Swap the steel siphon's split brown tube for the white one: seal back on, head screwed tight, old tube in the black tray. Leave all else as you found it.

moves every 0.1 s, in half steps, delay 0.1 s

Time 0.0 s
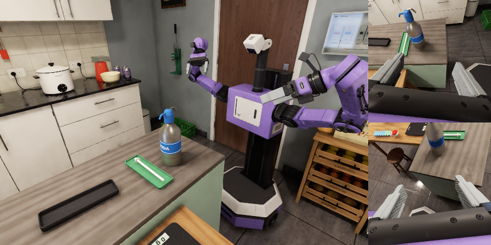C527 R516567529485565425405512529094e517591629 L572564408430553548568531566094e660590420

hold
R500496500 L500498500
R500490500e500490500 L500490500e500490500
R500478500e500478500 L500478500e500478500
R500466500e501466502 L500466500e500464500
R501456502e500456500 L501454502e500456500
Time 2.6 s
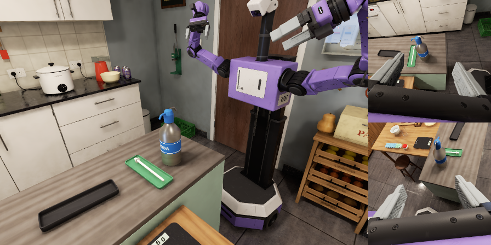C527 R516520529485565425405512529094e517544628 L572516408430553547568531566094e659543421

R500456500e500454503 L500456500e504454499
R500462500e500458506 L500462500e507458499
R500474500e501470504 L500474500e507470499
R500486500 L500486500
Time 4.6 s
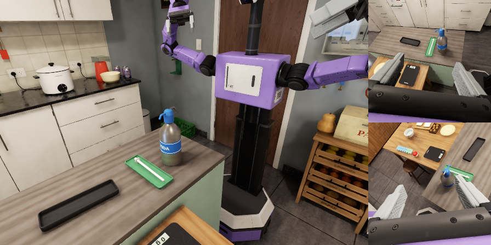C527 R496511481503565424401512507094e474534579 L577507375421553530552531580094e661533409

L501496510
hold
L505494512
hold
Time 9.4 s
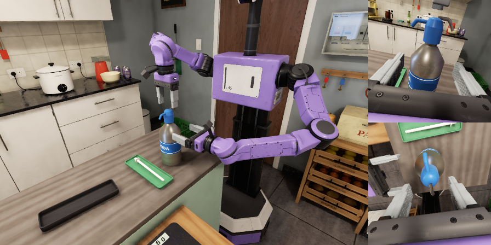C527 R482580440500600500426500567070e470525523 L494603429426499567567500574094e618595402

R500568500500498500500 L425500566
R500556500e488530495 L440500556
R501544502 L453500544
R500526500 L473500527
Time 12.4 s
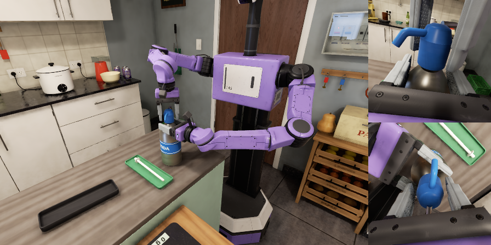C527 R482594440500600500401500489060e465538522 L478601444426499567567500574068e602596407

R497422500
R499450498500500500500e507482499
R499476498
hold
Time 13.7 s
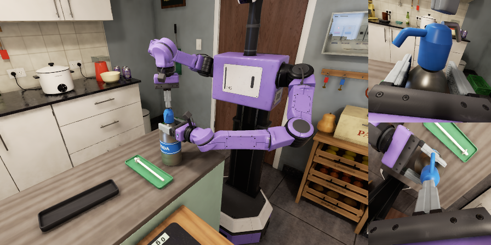C527 R482580440500600500401499489000e467532522 L478601444426499567567500574067e602596407

hold
R495502497
hold
R495504497
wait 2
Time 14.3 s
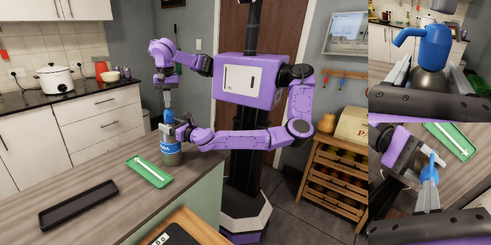C527 R482580440500600500401500489000e467532522 L478601444426499567567500574067e602596407

hold
R474502486
R452502473
R443504468
R451508471
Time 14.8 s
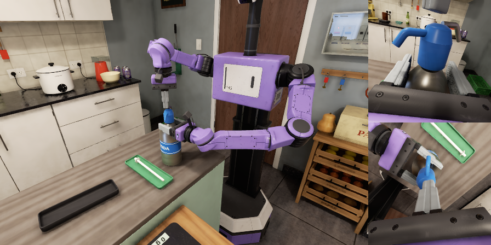C527 R477580437500600500401500489000e467533519 L478601444426499567567500574067e602595407

R466518479
R478532487
R489548494
R496556495
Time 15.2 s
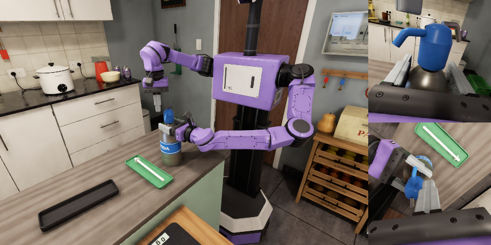C527 R472583434500600500401500489000e467535517 L478601444426499567567500574067e602596407

R510544484
R526524469e508514469
R551506464500502500500
R567502470
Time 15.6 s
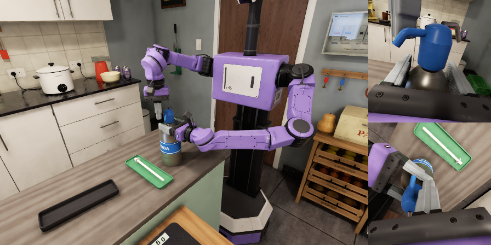C527 R473590432500600500401500489000e467538515 L478601444426499567567500574067e602595407

R574500491
R576500513
R566500538
R553500557500502497500
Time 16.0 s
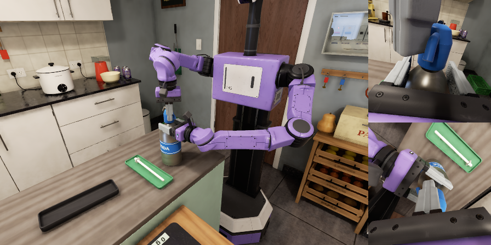C527 R487590430499600500400499490000e469535513 L478601444426499567567500574067e602596407

R528500571
R506502577e476500566
R478502575e474508573
R456502568502502499500e477514571 L499518498
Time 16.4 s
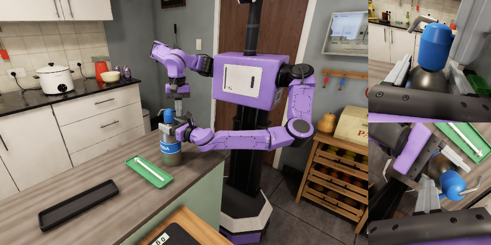C527 R493590441500600499400500491000e466534521 L478601444426499567567500574067e602595407

R436500551e482514561
R424500529e487516543
R419502502
R419502478
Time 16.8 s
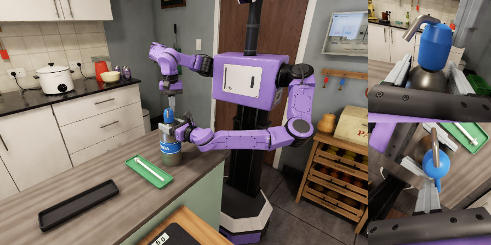C527 R484590451500600499400500492000e463536532 L478601444426499567567500574067e602596407

R431502454501502502500
R446502436
R472502423
R497502418
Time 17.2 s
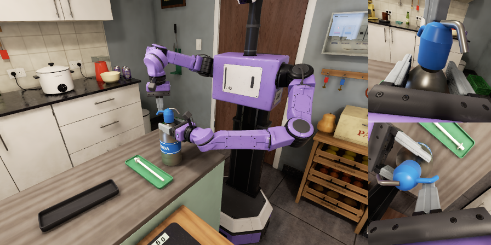C527 R472590445500600500400500493000e463538528 L478601444426499567567500574067e602596406

R522502422498502501500
R544502432e524502434
R561500452
R573500474
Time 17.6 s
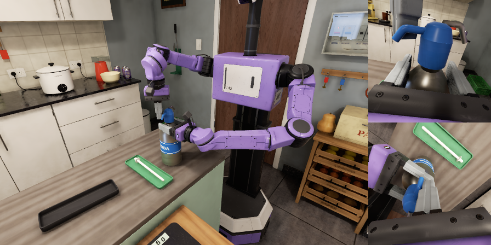C527 R474590432500600501400500494000e467537515 L478601444426499567567500574067e602596407

R578500501499502498500
R575500525
R561502548
R541502565
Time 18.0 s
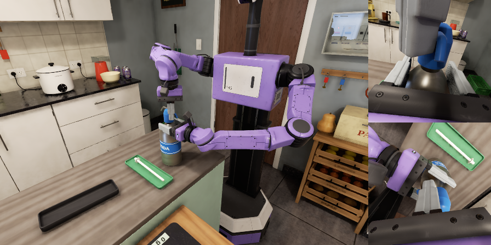C527 R488589430500600500400500494000e469535512 L478601444426499567567500574067e602596407

R515502575502502499500
R492500579
R467500572e475510572
R446500560502502499500e477518568
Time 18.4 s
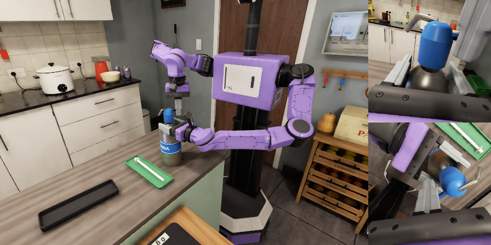C527 R492589442500600499400500495000e466533522 L478601444426499567567500574067e602596407

R428502539
R419502517
R419502489
R423502467
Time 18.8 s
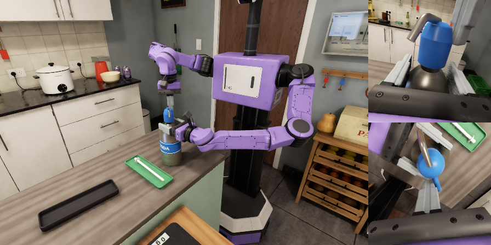C527 R480589451500600500400500496000e463537532 L478601444426499567567500574067e602596407

R438502445501502502500
R456502429
R485502420
R508502418498502501500
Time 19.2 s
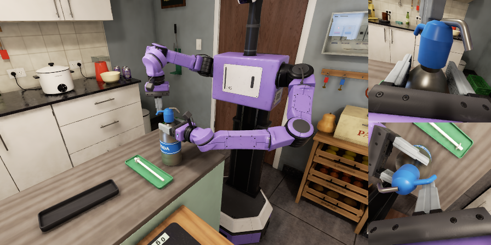C527 R471589443500600501400500497000e464537526 L478601444426499567567500574067e602595407

R535500427e524502431
R552502441
R569502463
R575502485500502500500
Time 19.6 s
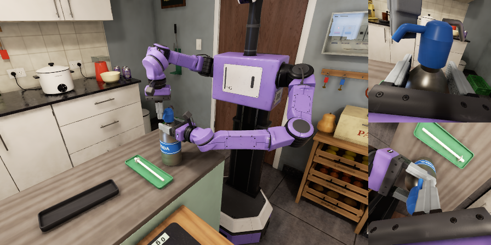C527 R476589431500600501400500497000e468537514 L478601444426499567567500574067e602596407

R576500513
R569500536
R550500557499502498500
R531500571
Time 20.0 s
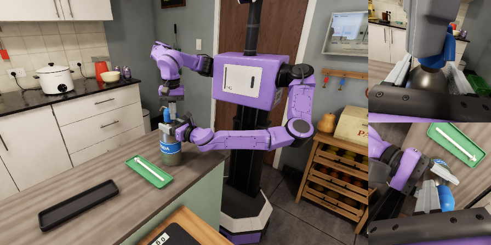C527 R489589431499600500400499498000e470534513 L478601444426499567567500574066e602596407

R503500577e473502569
R482500577
R456502565 L499518498499498498490
R439502551502502499500
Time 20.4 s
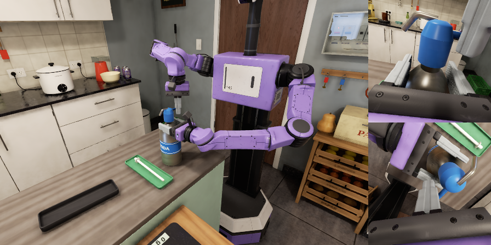C527 R491589446500600499400500499000e465533527 L478601444426499567567500574066e602595407

R423502528
R417502506
R419502478503502500500 L499520498499500496500
R428502457
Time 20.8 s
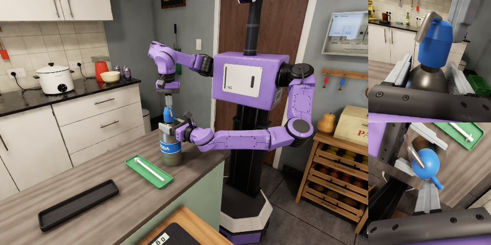C527 R481589451500600499400500500000e463535533 L478601444426498567567501574066e602596407

R449502436e510508441
R470502423
R497502418
R518502420498502501500
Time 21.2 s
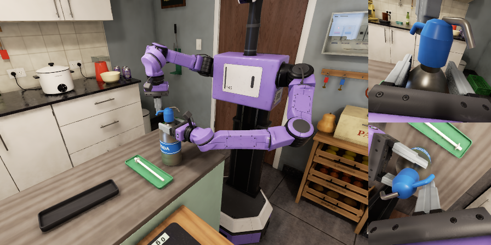C527 R471589440500600501400500501000e465536521 L478601444425499567567501575066e602596407

R536502434
R541498453
R530476474
R515454490
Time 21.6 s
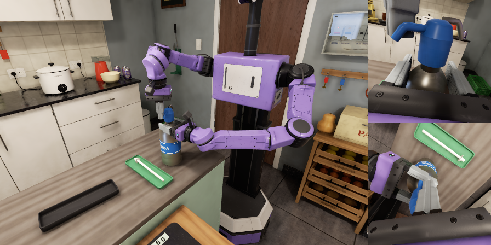C527 R476588430500600501400500501000e469535513 L478601444425499567567501575066e602596407

R503444500
R501452507500500500540e504484507
R504470523500500500540
R509486537500500500540
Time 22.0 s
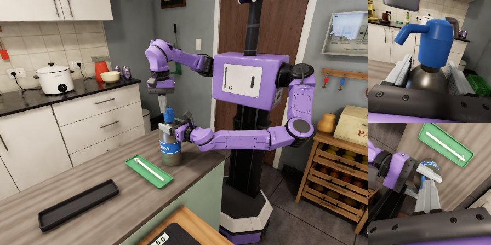C527 R478580429500600500400500501000e471531512 L478601444425499567567501575066e602596407

R515498551502500499540
R515502553502500499540
R510502539502500499540
hold
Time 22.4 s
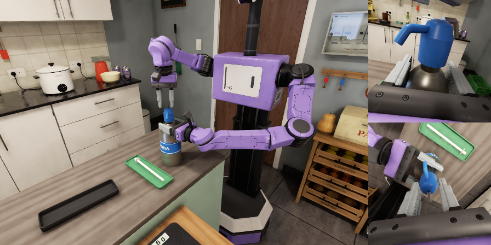C527 R481578438499600500400499501055e468530521 L478601444426499567567501575066e602595407

hold
hold
hold
hold
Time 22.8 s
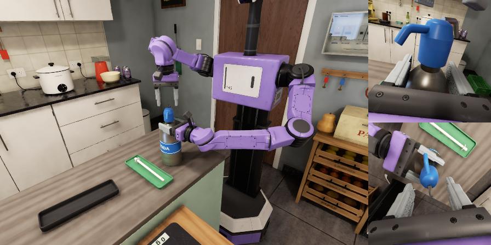C527 R482578440500600500400500501062e468530522 L478601444426499567567501574066e602595407

R497524497
R497548497
R496568498
R496572498
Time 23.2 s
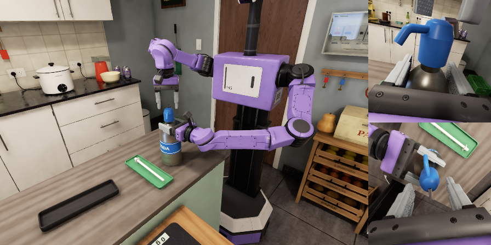C527 R482583440500600500400500501062e467531522 L478601444426499567567501574066e602595407

R496562498
R499552498
R497530497
R497516497
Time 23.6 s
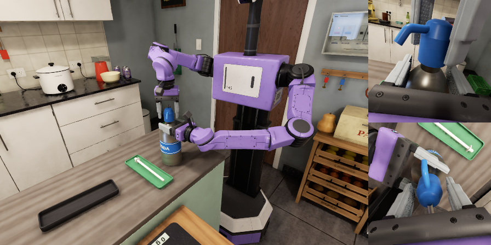C527 R482593440500600501400500501062e466535521 L478601444426499567567501574066e602595407

hold
R497502500500500500460
R497502500500500500460
R496502498500500500460
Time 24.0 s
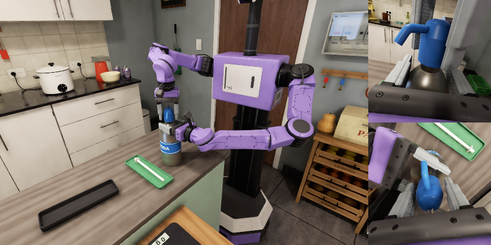C527 R482594440500600500400500501044e465536521 L478601444426499567567501574066e602595407

R497502497499500498490
R497500497500500500490
R496492498500500500490e498502501
R496482498
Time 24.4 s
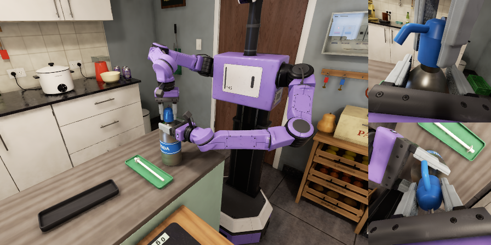C527 R482594440500600500400500501044e465536522 L478601444426499567567501574066e602595407

R496472498
R499466498
R497462497
R497464497
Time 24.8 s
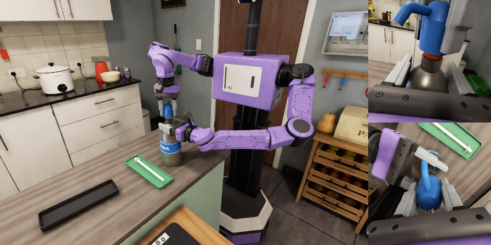C527 R482589440499600500400499501044e466535522 L478601444426499567567501574066e602595407

R496476498
hold
R496498498
hold
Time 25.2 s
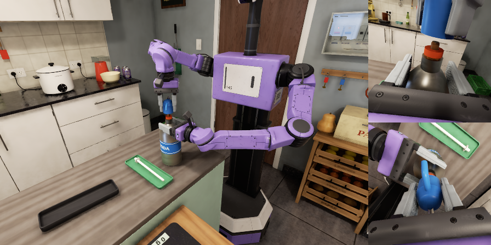C527 R482584440499600500400499501044e467532522 L478601444426499567567501574066e602595407

hold
R472500517500510500500 L499520498500500497526
R447500536500520500500
R417502557502532499500e480512565
R406508572502538499500
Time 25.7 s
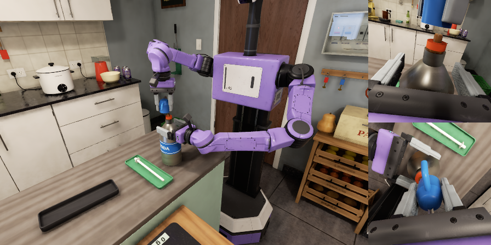C527 R474584444500600500401500511044e465533528 L478603443425499567567499575092e602596407

R403530574500542500500
R409554569500544500500 L503496500499500498483
R418582558500546500500 L503480497
R429600552501546502500 L505460493500500500474
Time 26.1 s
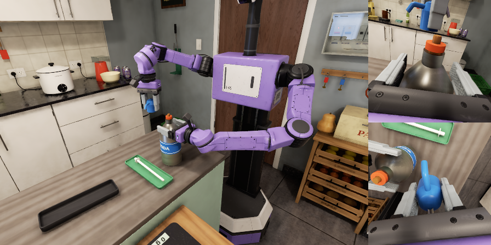C527 R460590455500600500406501534044e462536538 L478603444426500567567500574078e602596407

R435612547501546502500e487550540 L508446491
R440614544501544502500e489552533 L511442491500500500484
R443616542500544500500 L509446492
R446618542498542501500 L507456496
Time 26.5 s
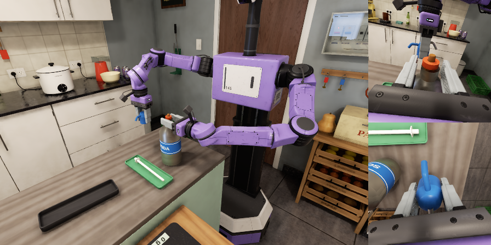C527 R447612464501600501421500561044e459547546 L479593442425500567567500575046e604591403

R451622538498538501500 L505472496
R457624533498534501500
R470620521498524501500
R482614513 L501500502501500502475
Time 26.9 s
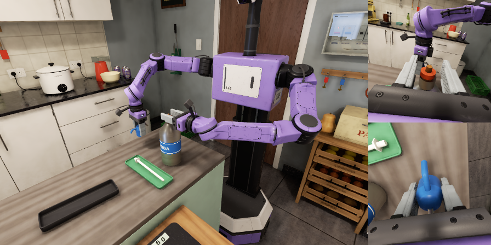C527 R439634470501600500436500576044e459553547 L480589441425501567567500575046e605589402

R493594504e496536480
R500572500e498528486
R502540499498500501500e498520489
R502518499500500500518
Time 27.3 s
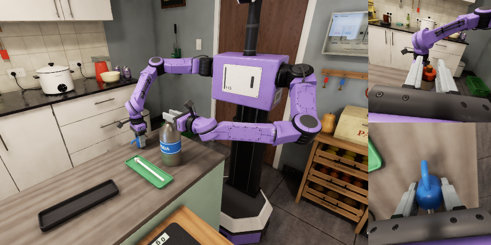C527 R438647471500600500437500578044e458558545 L480589442425500566566500575027e605589402

L500500500500500500492
R502500499500500500500
hold
hold
hold
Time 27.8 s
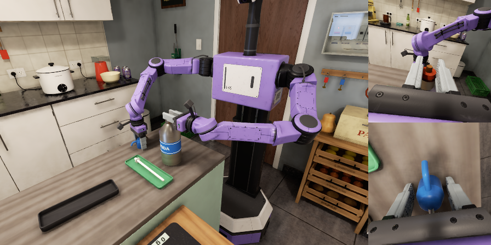C527 R438649471500600500437500578062e458559544 L480589442425500566566500575027e605589402

hold
hold
R503498500
R504498502
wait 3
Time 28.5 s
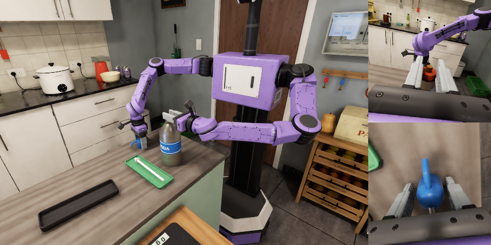C527 R438648471500600500437500578062e458558545 L480589442425500566566500575027e605589402

R500472500 L500482500
R500440500 L502464499
R502404499499502498500 L503450497
R507386499500506494497 L509454495
R517380493500518482500e503470513 L517470486
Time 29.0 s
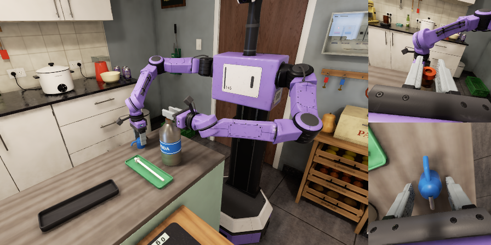C527 R438640471500600500437500578062e458555547 L480584441425500567567499575027e605587401

R531384486501532465494 L530490474
R541396480500544452500 L544510459
R547406475501550446497 L557522447e558504487
R549412473501552443500 L571532438
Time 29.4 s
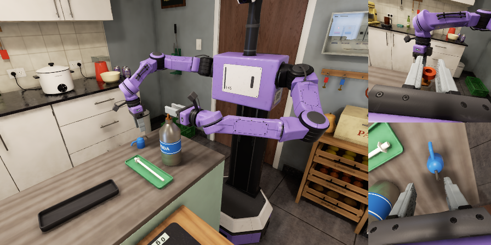C527 R443620469516599498451510587055e459550549 L484581437425500566566500575027e609586399

R550412472501554443496 L580536430
R547412472500554442500 L578534431
R547412472500554442496 L571532438
R546414470500554442500 L556526451
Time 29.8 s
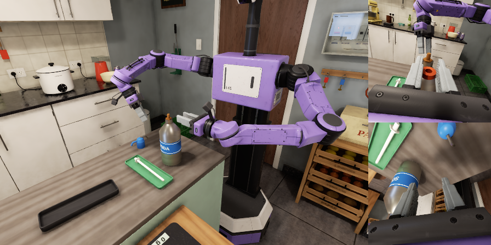C527 R451605465545588488486520597048e459547548 L497587426425500566566500575027e622587398

R546418468500554442496 L542520463
R546424465500554442500 L526512478
R548432461500554442497
R554450455498554443500 L503502497
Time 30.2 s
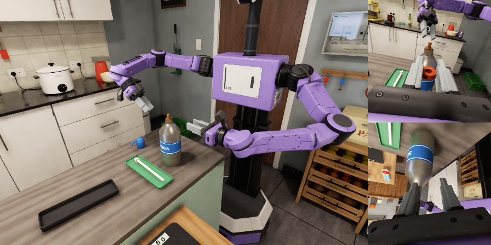C527 R459590459566569469525519595040e460546551 L505591419425500566566500575027e629588398

R557468450498552446500
R554488453499544453500
R545500460500536463500
R529504475499522477500
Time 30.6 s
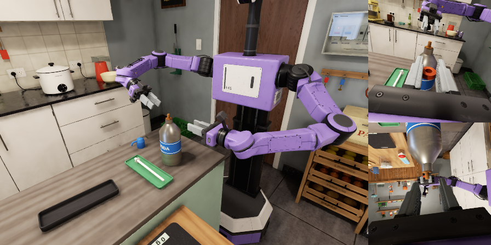C527 R470583450571544446559504581037e461550558 L506591418425500567567500575027e629588398

R514504488499510490497
hold
hold
hold
